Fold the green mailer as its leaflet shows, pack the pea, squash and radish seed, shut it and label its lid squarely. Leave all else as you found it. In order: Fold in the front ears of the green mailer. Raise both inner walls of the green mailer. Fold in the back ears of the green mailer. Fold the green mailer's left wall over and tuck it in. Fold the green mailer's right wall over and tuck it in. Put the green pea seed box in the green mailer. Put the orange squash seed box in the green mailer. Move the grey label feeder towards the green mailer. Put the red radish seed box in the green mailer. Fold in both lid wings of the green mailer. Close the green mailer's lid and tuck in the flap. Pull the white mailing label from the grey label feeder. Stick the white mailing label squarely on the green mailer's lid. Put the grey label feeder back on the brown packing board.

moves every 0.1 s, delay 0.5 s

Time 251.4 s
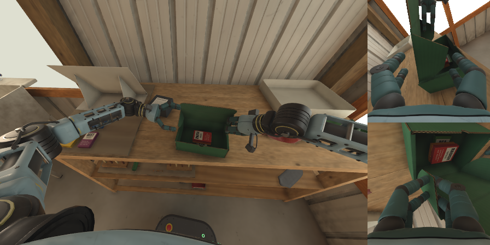C547 R547598335467578554408461500000t518496630i519508631m481508631r481496629e621548254 L488601350597518486479550416089t519553631i519447631m481447631r481553631e396571295 E510548

Rt500508497i500477487m500478487r500509497 Lt500488500i500512500m500512500
Ri500479488m500479488r500508497 Lt500499500i500502500m500502500r500498500
Rt500508497i500480489m500480489r500508497 Lt500495500i500508500m500508500r500492500
Rt500507497m500481489r500507497 Lt500492499i500513499m500513499r500487499
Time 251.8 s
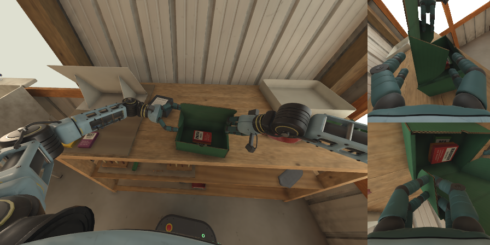C547 R546598335467578554408461500000t518495631i519508631m481508631r481495630e621548254 L493601349597518485478550416082t519548631i519450631m481450631r481550631e397572296 E510548

Ri500481490m500482490 Lt500490499i500515499m500515499r500485499
Rr500507498
Ri500482490
Rt500506498r500506498
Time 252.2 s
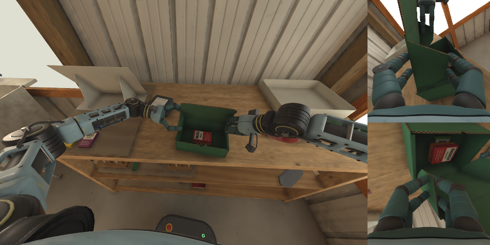C547 R546598335467578554408461500000t518495631i519509632m481508631r481494630e621548254 L494601348597518484477550416065t519540631i519459631m481459631r481541631e398572296 E510548

Rm500482491
hold
Rt500505498i500486493m500487493r500505498
R499501497500500498500t500502500i500495498m500495498r500502500
R498502495500500497500t500499500i500501500m500501500r500499500 L500500499
R498501494500500496500t500496500i500503500m500503500r500496500
R498501495t500494500i500504499m500504499r500494500
Rt500484500i500512499m500512499r500485501
R499498497t500484500i500509500m500510500r500486501
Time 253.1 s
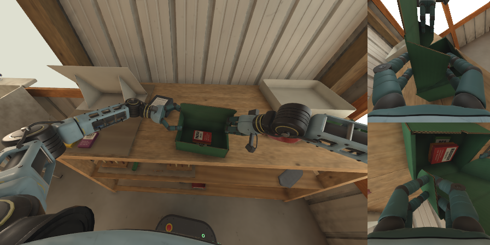C547 R546598335467578554408461500000t518495631i519510632m481510632r481494630e621548254 L494601348597518485478550416062t519538631i519460631m481460631r481540631e397572296 E510548

R498491491t500487500i500506500m500506500r500492501
R497482483t500497500
R496474475t500502500
R499472472500499500500t500504500
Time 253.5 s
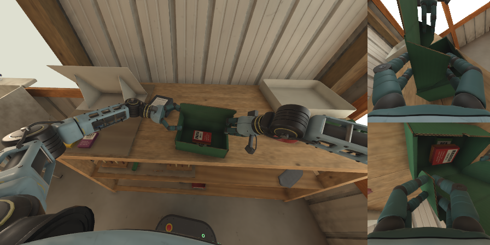C548 R546599334470578554407464500008t518489631i519513632m481513631r481489630e620548254 L494601348597517485478550416062t519538631i519460631m481460631r481540631e397572296 E510548

R515472472501497499500
R534472474502493497500t500495500i500506499m500507500r500493500
R544463482506482490500t500484500i500517499m500517500r500483500
R542452490510470483500
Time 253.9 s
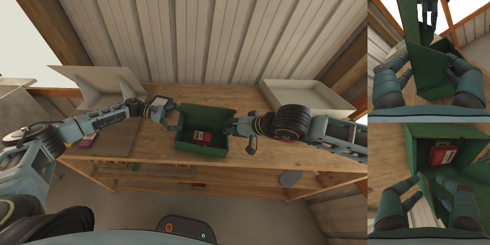C548 R545596331470579554407464500029t518475631i519521632m481521631r481479631e621547252 L494601348597517484478550416062t519538631i519460631m481460631r481540631e397572296 E510548

R533441500514460477500i500511500
R523437507515454473500e498485501
R508441515513450471500e493477525
R492450522509449469500e486468546
